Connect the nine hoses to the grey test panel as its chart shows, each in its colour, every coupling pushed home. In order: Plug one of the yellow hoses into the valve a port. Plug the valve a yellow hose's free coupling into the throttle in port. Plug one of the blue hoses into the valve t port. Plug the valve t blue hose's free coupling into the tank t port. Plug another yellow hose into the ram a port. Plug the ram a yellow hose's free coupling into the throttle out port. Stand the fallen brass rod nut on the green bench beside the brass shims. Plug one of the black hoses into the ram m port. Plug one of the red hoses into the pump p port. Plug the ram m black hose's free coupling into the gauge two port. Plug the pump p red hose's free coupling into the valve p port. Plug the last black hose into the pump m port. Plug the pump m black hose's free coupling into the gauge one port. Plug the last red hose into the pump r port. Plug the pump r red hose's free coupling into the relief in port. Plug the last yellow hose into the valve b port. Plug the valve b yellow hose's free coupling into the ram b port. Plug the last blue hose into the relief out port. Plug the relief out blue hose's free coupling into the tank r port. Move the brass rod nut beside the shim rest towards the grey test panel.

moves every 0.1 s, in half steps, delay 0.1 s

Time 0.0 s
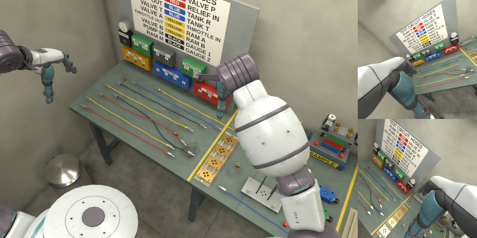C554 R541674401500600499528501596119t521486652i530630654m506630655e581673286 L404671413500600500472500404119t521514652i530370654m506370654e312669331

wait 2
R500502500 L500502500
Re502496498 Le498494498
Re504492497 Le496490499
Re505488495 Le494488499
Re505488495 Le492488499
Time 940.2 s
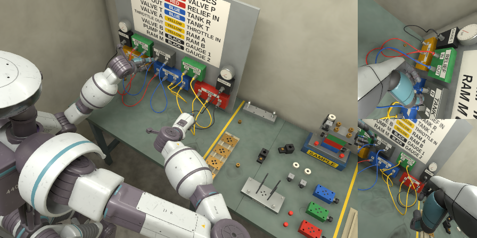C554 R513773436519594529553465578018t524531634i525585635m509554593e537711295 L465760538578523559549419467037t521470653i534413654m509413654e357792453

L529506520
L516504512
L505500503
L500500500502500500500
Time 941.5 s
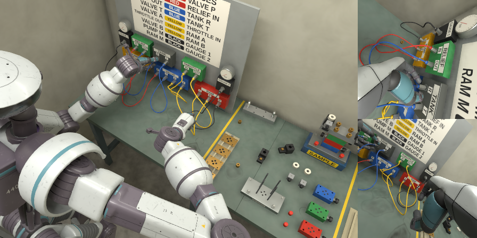C554 R513773436519594529553466578018t524531634i525585635m509554593e537711295 L470762541577523559550420466026t522464653i534418654m509418654e361790455

Lt500496500i500499500m500504500
Lt500496500m500504500
Lt499496500m500504500
Lt499496500m500504500
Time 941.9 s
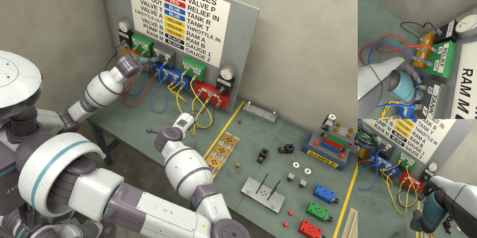C554 R513773436519594529553466578018t524531634i525585635m509554593e537711295 L470762541577523559550420466018t522459653i534419655m509423654e361790455

Lt500496500m500504500
Lt500495500m500504500
Lt500496500m500504500
Lt500496500m500504500
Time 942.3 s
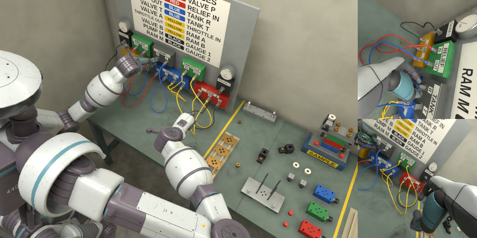C554 R513773436519594529553466578018t524531634i525585635m509554593e537711295 L470762541577523559550420466010t521454653i534418655m509428654e361790455

Lt500500499m500505500
Lt500501500m500505500
Lt501488496i499506499m500504498
Lt503476491i498512497m499508495
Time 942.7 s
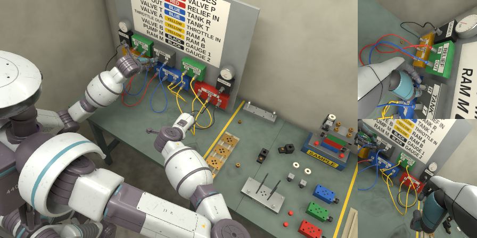C554 R513773436519594529553466578018t524531634i525585635m509554593e537711295 L470762541577523559550420466006t521452653i534418655m509434654e361790455

Lt502478492i499510497m499506496
Li498511496
Lt503478491i498513496m499507496
Lt504477490
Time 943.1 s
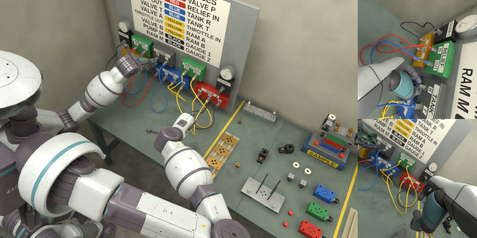C554 R513773436519594529553466578018t524531634i525585635m509554593e537711295 L470761541577523559550420466000t521447652i534418654m508436653e361790455

Li498514496
Lt504474488i498516496m500509495
Lt505471486i498517495m500510494
Lt503484493i498510497m500506497
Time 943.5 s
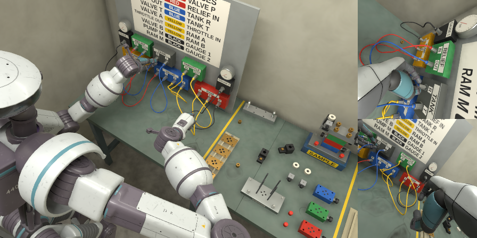C554 R513773436519594529553466578018t524531634i525585635m509554593e537711295 L470761541577523559550420466000t521446652i534418654m508437652e361790455

Lt500499500i499501500m499501500
Lt499501500i499499500m499500500
Lt500501500m499499500
Lt500501500i500499500m500499500
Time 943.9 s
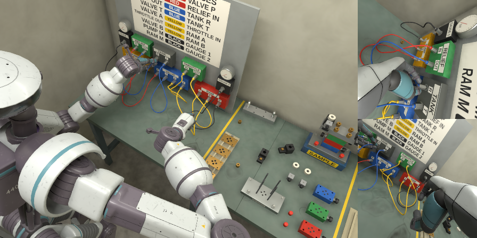C554 R513773436519594529553465578018t524531634i525585635m509554593e537711295 L470761541577523559550420466000t521448652i534417655m508436653e361790455

Li500499500m500498500
Lt500504500i500495500m500495500
L500498502t500513500i500493499m500489501
L499498504t500516500i500495499m501488501
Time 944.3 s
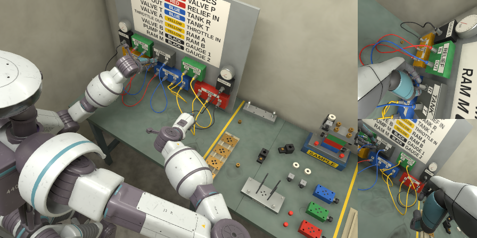C554 R513773436519594529553466578018t524531634i525585635m509554593e537711295 L470762541577523559550420466005t521450652i534415655m508434652e361790455

L499498504t500510501i500499500m501491502
Li500502501
L500498502
Li500503500
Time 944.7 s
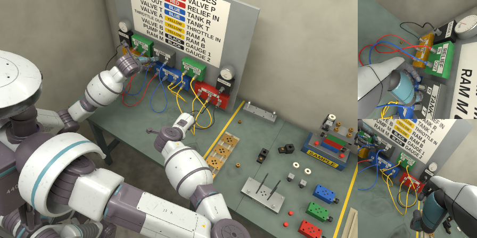C554 R513773436519594529553466578018t524531634i525585635m509554593e537711295 L470761542577523559550420466027t521463653i534411655m509422654e361790455

Li500503500
Li500503500
Lt500499500m500501500
Lt500496500i500505500m500505500
Lt500495500i500507500
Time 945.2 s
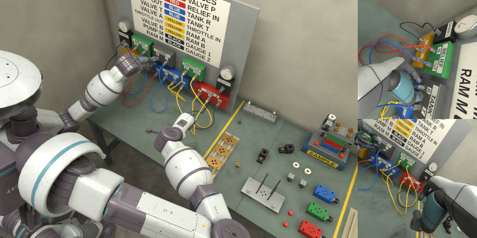C554 R513773436519594529553466578018t524531634i525585635m509554593e537711295 L470761542577523559550420466024t521463653i534416655m509422655e361790455

Lt500495500i500507500m500501500
Lt500496500i500507500
Lt500496500i500502500m500498500
Lt500496500i499500499
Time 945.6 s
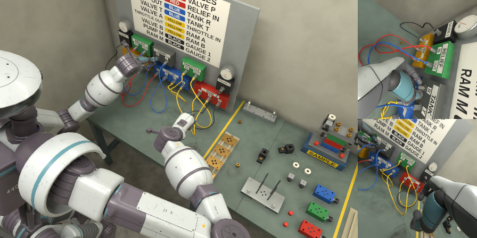C554 R513773436519594529553466578018t524531634i525585635m509554593e537711295 L470761542577523559550420466013t521457653i534423655m509424655e361790455

Lt500496500
Lt500496500
Lt500495500
Lt501491497i499506499m500506498
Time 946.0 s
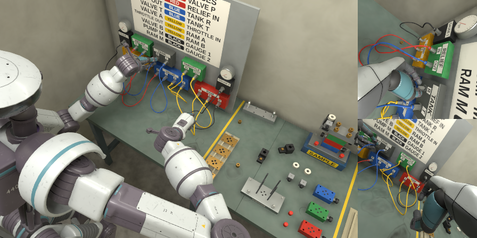C554 R513773436519594529553466578018t524531634i525585635m509554593e537711295 L470761542577523559550420466010t521453654i533422655m509423655e361790455

Lt503479491i499512496m499512495
Lt504469485i498518494m499517492
hold
Lt503471486
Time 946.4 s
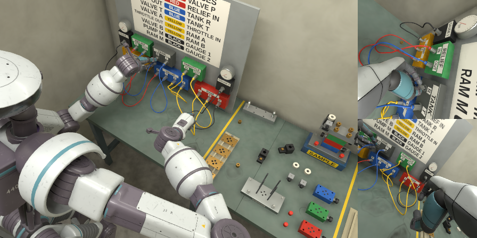C554 R513773436519594529553466578018t524531634i525585635m509554593e537711295 L470761542577523559550420466000t523447652i534425654m508429652e361790455

hold
hold
hold
L502500502
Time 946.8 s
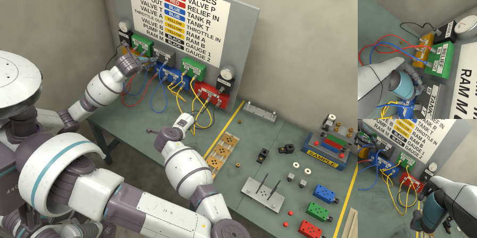C554 R513773436519594529553466578018t524531634i525585635m509554593e537711295 L470761542577523559550420466000t523447652i535425654m508430652e361790455

L503500504
L505500505
L505500507
L507500507508502509500
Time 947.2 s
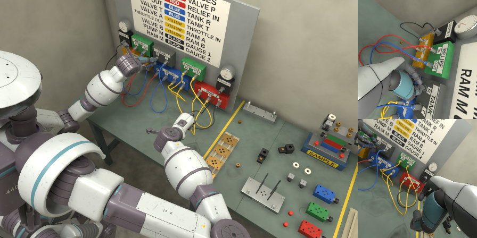C554 R513773436519594529553465578018t524531634i525585635m509554593e537711295 L470761542577523559550420466000t523447652i535425654m508430651e361790455

L509500509513502518500
L509500509516500522500e500484528
L512502510515500520500
L510502515503500504500
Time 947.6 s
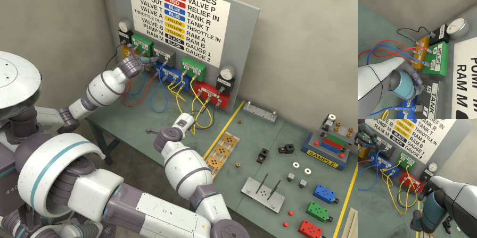C554 R513773436519594529553465578018t524531634i525585635m509554593e537711295 L470761542574528561559430460000t524447652i535424654m508430651e361788458

L509502517489500483500
L509502519484500474500
L509504519483502472500e504506487
L511504520484502474500e504504489
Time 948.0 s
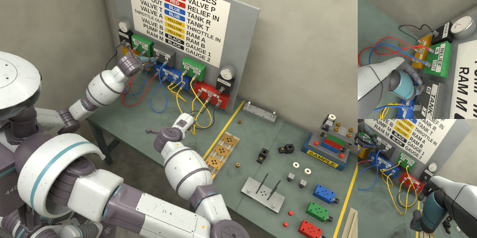C554 R513772435519594529553465578018t524531634i525585635m509554593e537711295 L470761542576525560554423465000t524447652i535424654m508430651e362789457

L513504520486500478500e509502491
L515504520499500496500
L518502521512500514500
L520502521518500523500
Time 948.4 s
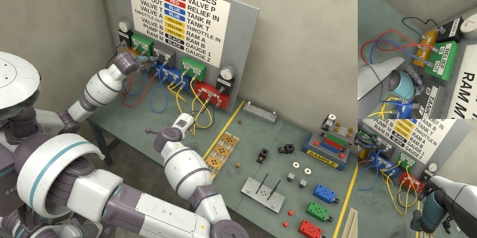C554 R513772435519594529553465578018t524531634i525585635m509554593e537711295 L470761543579521558544415471000t524447652i535424654m508431650e362790455

L520502523518502523500
L518504525507502507500e505488517
L514506522494500489500e505498503
L514508522492500487500
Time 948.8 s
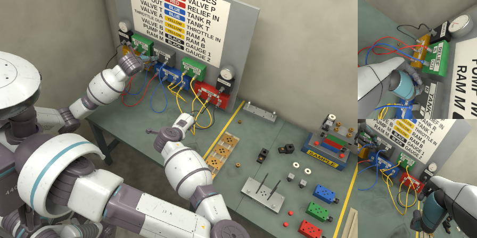C554 R513772435519594529553465578018t524531634i525585635m509554593e537711295 L471760544576526560554424464000t524447652i535424654m508432650e362788458

hold
hold
hold
L510508515
L505508507
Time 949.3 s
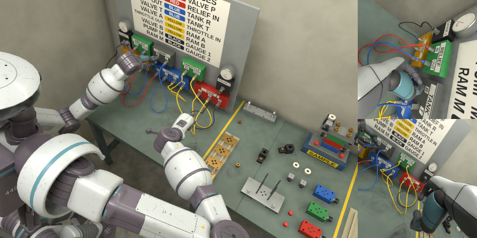C554 R513772435519594529553465578018t524531634i525585635m509554593e537711295 L471760544577524559550420467000t524447652i535424654m508432650e363788457

L502508502
L498508498
L497506496
hold
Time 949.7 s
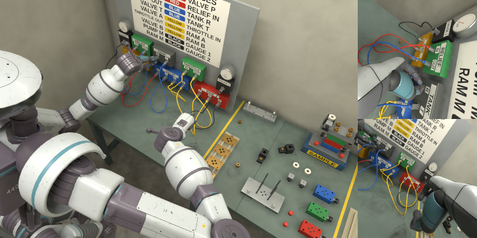C554 R514773436519594529553466578018t524531634i525585635m509554593e537711295 L471760543577523559550420466000t525447652i535424654m508432651e362789457

L500506498
hold
hold
L500500500500500500500
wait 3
L498504498t501473487m500508497
L498506498t499487494i497509497m500501500
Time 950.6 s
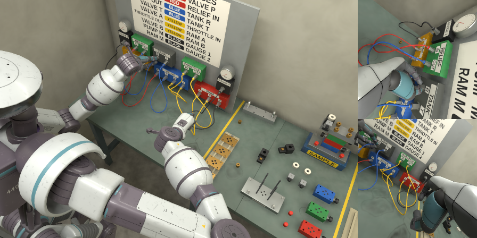C554 R513773436519594529553466578018t524531634i525585635m509554593e537711295 L471760543577523559550420466000t525447652i535424654m508432651e362789456

Lt497508500i499499499m501491502
Lt497519501i498493500m501485503
L500504498498500500500t497521501i499493500m501484503
L498500498t498515502i499493501m500491502
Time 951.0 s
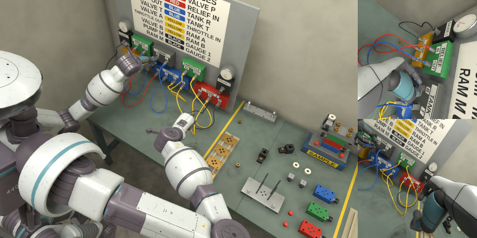C554 R513773436519594529553466578018t524531634i525585635m509554593e537711295 L471761543577523559550420466011t523454652i534422654m509424653e361790456

L483490495t499505501i500498501m500498501
L462482490500502500500m500501500
L442474481498506500500i500501500e454506503
L428474471496514503500e439510500
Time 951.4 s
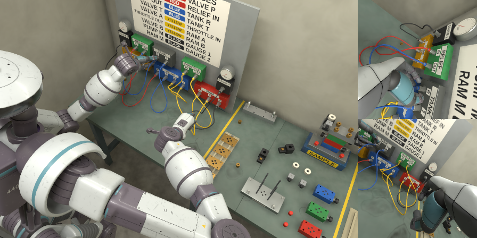C554 R514773436519594529553466578018t524531634i525585635m509554593e537711295 L467759542578523559549420466032t521468653i534416655m509416655e359790455

L422480458496524503500e445524472
L421488450494530503500e438526467
L422490444495534505500
L422488444495536505500t501499500
